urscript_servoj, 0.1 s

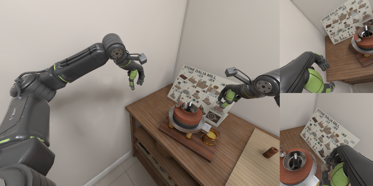R joints 81 29 -64 81 61 -74 51, 631 -90 272, -1 27 -96, 100 3 0, 12, tips 16 26 106, 18 63 108, 7 44 67, -10 42 59, -21 40 54. L joints 93 61 -69 106 75 -84 38, 516 283 326, -1 0 -100, -100 10 1, 40, tips 15 -19 125, 24 -74 125, 6 -74 125, -10 -40 66, -22 -39 59. Torso joints 456. Base. Head 28 36. Camera 104 47 621, 72 38 -59, 47 -89 0
servoj([1.4209, 0.5066, -1.1116, 1.4087, 1.0703, -1.2939, 0.8903]) # right
rq_move(222) # right
set_thumb([0.016, 0.026, 0.106]) # right
set_index([0.018, 0.063, 0.108]) # right
set_middle([0.007, 0.044, 0.067]) # right
set_ring([-0.010, 0.042, 0.059]) # right
set_little([-0.021, 0.040, 0.054]) # right
servoj([1.6272, 1.0565, -1.2037, 1.8447, 1.3046, -1.4642, 0.6631]) # left
rq_move(149) # left
set_thumb([0.015, -0.019, 0.125]) # left
set_index([0.024, -0.074, 0.125]) # left
set_middle([0.006, -0.074, 0.125]) # left
set_ring([-0.010, -0.040, 0.066]) # left
set_little([-0.022, -0.039, 0.059]) # left
set_torso([0.456])
set_base([0.000, 0.000, 0.0000])
set_head([0.4842, 0.6209])

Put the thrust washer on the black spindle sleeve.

servoj([1.4180, 0.5118, -1.1091, 1.4085, 1.0726, -1.2898, 0.8866]) # right
rq_move(230) # right
set_thumb([0.016, 0.028, 0.106]) # right
set_index([0.018, 0.060, 0.107]) # right
set_middle([0.006, 0.044, 0.067]) # right
servoj([1.6297, 1.0490, -1.2057, 1.8438, 1.3009, -1.4684, 0.6672]) # left
set_thumb([0.015, -0.019, 0.124]) # left
set_little([-0.021, -0.039, 0.059]) # left
set_base([0.003, 0.030, 0.0627])
